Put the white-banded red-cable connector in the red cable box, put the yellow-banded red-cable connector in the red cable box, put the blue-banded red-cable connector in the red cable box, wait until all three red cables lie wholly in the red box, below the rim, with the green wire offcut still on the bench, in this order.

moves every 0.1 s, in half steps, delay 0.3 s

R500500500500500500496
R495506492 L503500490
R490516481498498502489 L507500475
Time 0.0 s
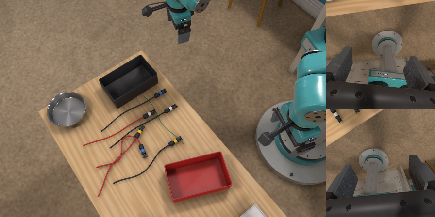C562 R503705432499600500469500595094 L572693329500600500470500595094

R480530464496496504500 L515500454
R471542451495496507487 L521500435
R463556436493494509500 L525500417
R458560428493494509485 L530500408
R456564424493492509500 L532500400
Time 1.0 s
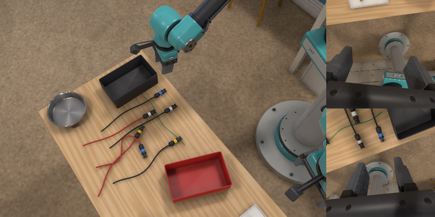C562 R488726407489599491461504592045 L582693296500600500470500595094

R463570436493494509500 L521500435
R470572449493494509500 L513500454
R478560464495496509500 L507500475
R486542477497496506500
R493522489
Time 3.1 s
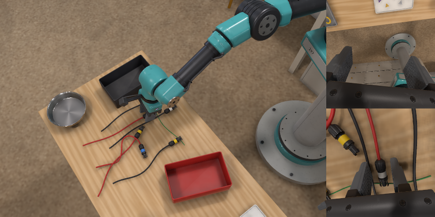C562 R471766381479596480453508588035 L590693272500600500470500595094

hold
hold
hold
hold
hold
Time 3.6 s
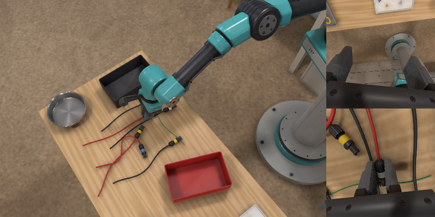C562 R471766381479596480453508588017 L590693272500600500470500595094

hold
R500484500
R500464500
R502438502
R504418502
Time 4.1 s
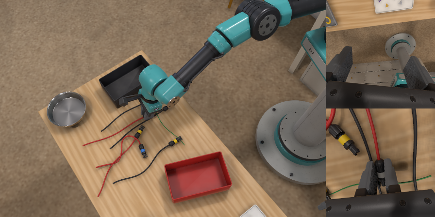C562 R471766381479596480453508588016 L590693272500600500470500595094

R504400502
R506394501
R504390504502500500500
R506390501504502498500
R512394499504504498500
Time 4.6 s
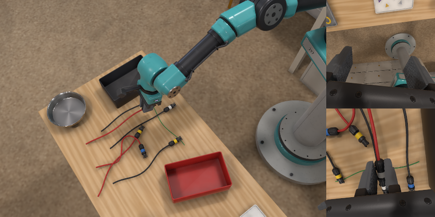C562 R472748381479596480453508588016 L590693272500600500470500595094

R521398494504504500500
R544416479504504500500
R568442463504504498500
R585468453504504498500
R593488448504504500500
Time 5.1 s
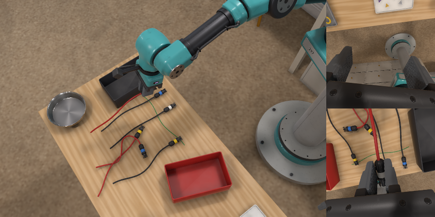C562 R475718382479596483455506589016 L590693272500600500470500595094

R595496448504504500500
R597498447504504498500
R593498448504504498500
R593498446504502498500
R595498446504502498500
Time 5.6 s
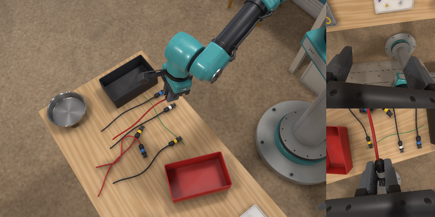C562 R498710369479597488458503591016 L590693272500600500470500595094

R595500448504504498500
R595498448504504498500
R593498446504504498500
R595498446504504498500
R593498448504504500500
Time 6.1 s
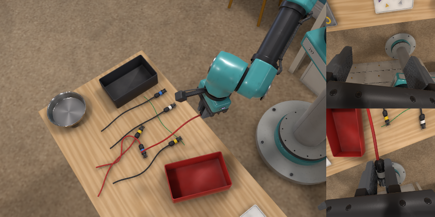C562 R524710355481598492461500592016 L590693272500600500470500595094

R585498451
R576500456502502498500
R557500468502502498500
R538500480
R517500492
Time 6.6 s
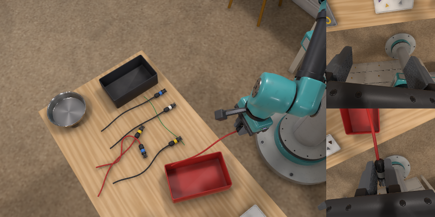C562 R549709340481598496465497593016 L590693272500600500470500595094

hold
hold
hold
hold
hold
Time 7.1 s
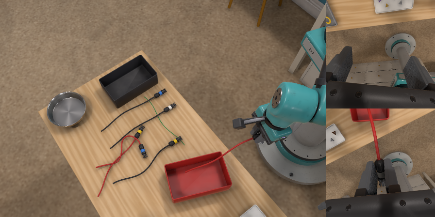C562 R558709335482598497465497594016 L590693272500600500470500595094

hold
hold
hold
hold
R492512497502506500500
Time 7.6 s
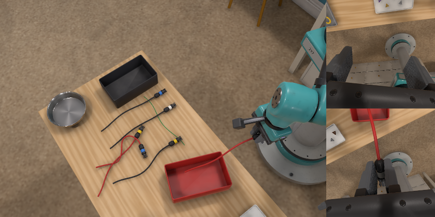C562 R558709336482598497465497594016 L590693272500600500470500595094

R479528494504512498500
R465544490506520495500
R450552485506526495500
R440552482506528497500 L500500500
R440548482506524497500
R448542483506508497500
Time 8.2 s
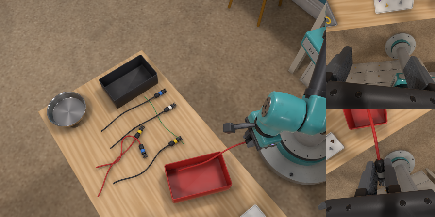C562 R552716334484599502476494597016 L590693272500600500470500595094

R462536486506488497500
R470534487504474500500
R477534490504466500500
R479532490504464498500
R479532488504464498500
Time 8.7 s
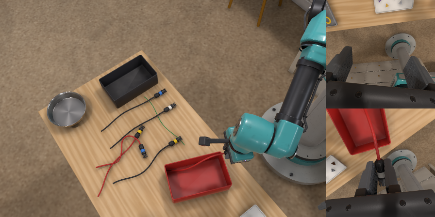C562 R539728329488599509482489598016 L590693272500600500470500595094

R479532488506464497500
R479532490506464499500
R479534492504464500500
R481532492502468498500
R483534492502480498500
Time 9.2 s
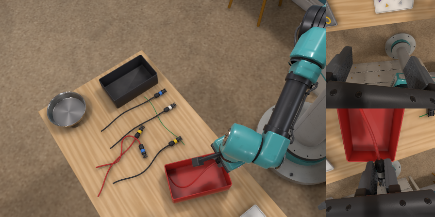C562 R533737326487599509450486585016 L590693272500600500470500595094

R487542493502490500500
R488550497502500500500
R488556499500508500500
R490558499500512502500
R490556499500512502500
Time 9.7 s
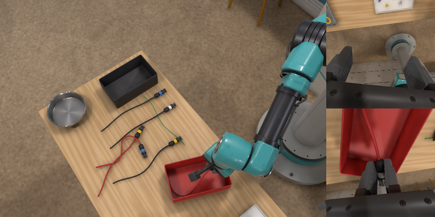C562 R528747324486599508434485573016 L590693272500600500470500595094

R492546499500508500500
R494536501500506500500
R496520500
R498508500500502500500
hold
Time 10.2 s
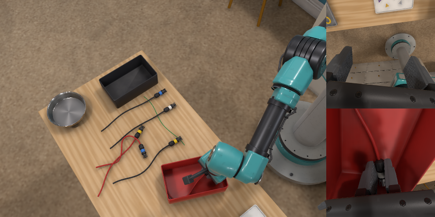C562 R526761324487599510440484579016 L590693272500600500470500595094

hold
hold
hold
hold
R500500500500500500514
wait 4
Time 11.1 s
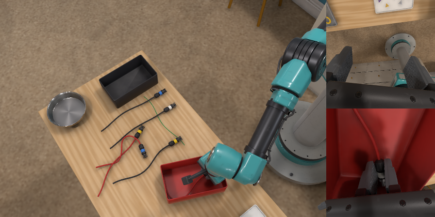C562 R525763324487599510441484580020 L590693272500600500470500595094

hold
R500482500
R500462500
R500436500498498500500
R496418502496496502500
R485406510491492507500
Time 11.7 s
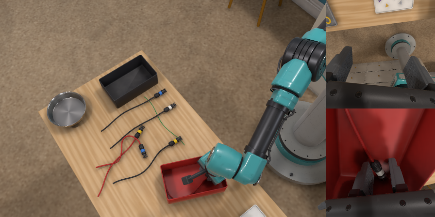C562 R525762324487599510441484580030 L590693272500600500470500595094

R470418521485486510500
R444452542481482510500
R424486560481482510500
R415504569481484510500
R415504569481484512500
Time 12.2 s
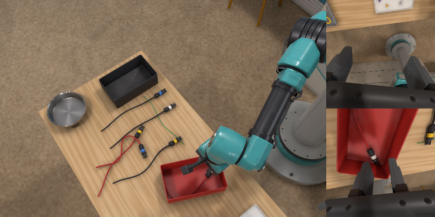C562 R522741326482598502437487577030 L590693272500600500470500595094

R415506571481482512500
R417504569481482510500
R415504569481484510500
R417506569481484512500
R419510567481482512500
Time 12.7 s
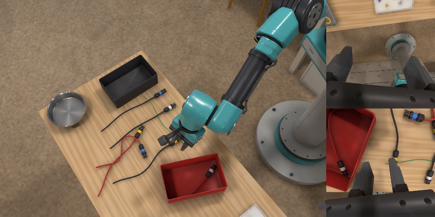C562 R500740344473595481426493567030 L590693272500600500470500595094

R418516565483482512500
R432534556483484510500
R448550544485486510500
R469546525489490507500
R483536512492494505500
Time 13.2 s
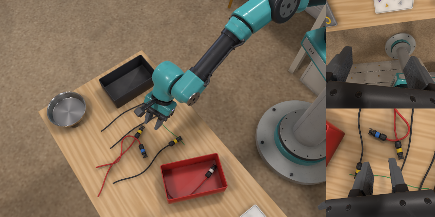C562 R477742363469587461416495555030 L590693272500600500470500595094

R493518507
hold
R500498500
hold
R500502498
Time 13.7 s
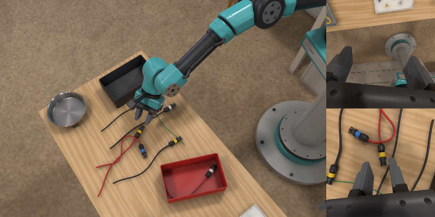C562 R469752370468581450413495548030 L590693272500600500470500595094

R495510492
R490520485
R484530478498500502500
R481538474
R483538474
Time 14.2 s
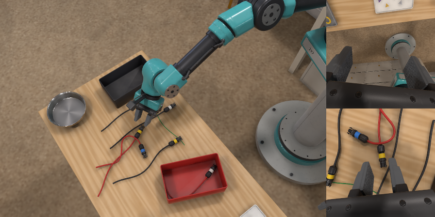C562 R468753368468581450413495548030 L590693272500600500470500595094

R483534476
R486528479
R490522485
R495512492
hold
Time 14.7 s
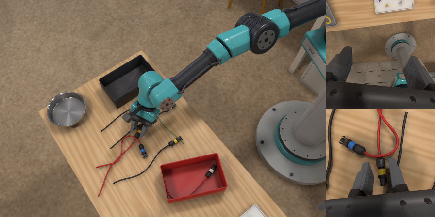C562 R464763362467580450413495548030 L590693272500600500470500595094

hold
R500500500500500502470
hold
hold
hold
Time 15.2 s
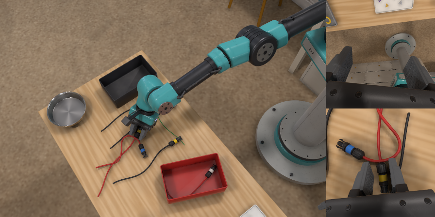C562 R463765360467580450413494548029 L590693272500600500470500595094

hold
hold
hold
hold
hold
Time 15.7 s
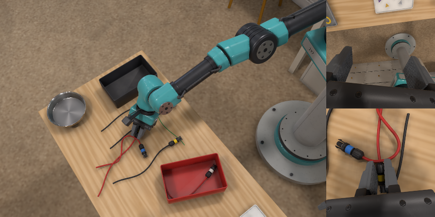C562 R463765360466580450413494548016 L590693272500600500470500595094

hold
hold
hold
hold
hold
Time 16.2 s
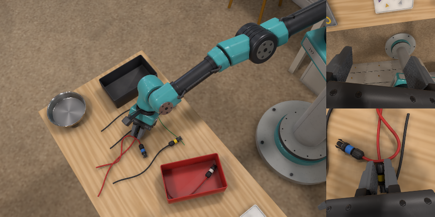C562 R463765360466580450413494548016 L590693272500600500470500595094

hold
hold
R502490504
R505480510502500498500
R510478519508500495500
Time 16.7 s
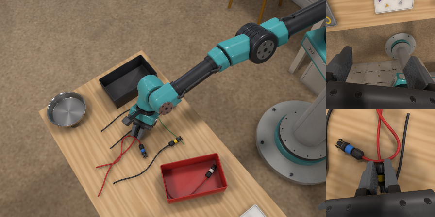C562 R463765360466580450413494548016 L590693272500600500470500595094

R515488527515500490500
R518488536521500488500
R523488542527500485500
R525488544529500485500
R527488545531500485500
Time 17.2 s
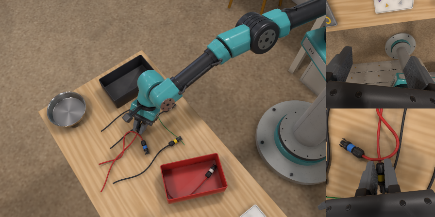C562 R465761365471585456412494548016 L590693272500600500470500595094

R527488543528500483500
R525484544528500483500
R525480544525500487500
R525474544521500490500
R525466544519500490500
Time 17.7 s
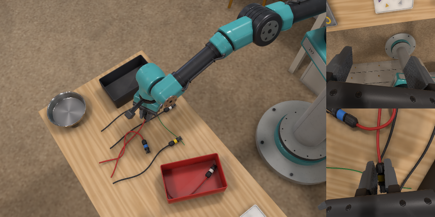C562 R472758377484597480412495546016 L590693272500600500470500595094

R523464542517500490500
R518466532511500493500
R512476523507500493500
R507486511506500495500
R502496504
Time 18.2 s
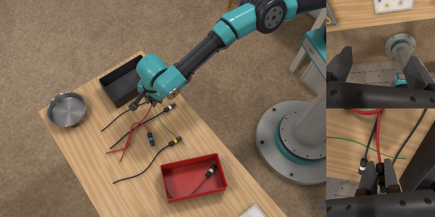C562 R478750389493600498411494545016 L590693272500600500470500595094

hold
hold
R505486510504500498500
R510468519510500495500
R513452525513500493500
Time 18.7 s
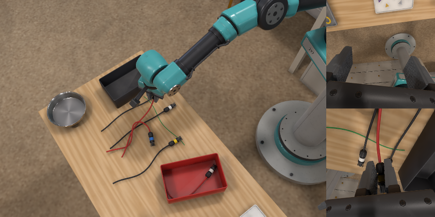C562 R480747391495600501411495545016 L590693272500600500470500595094

R515444529517500490500
R513436525517500492500
R510434517513500493500
R505430510502500498500
R500426504492500505500
